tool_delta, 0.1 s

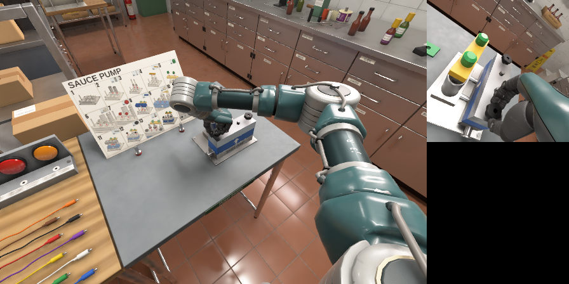R 10 487 474, -1 100 0, 87 1 49, 22, tips 13 28 124, 24 65 125, 6 64 125, -10 43 56, -22 42 51. Base. Head -23 49. Camera 1471, 0 75 66, 100 0 0

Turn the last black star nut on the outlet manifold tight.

R500500500500500501502t500499500i500501500m500501500r500500500l501500500 B500500500 E500500
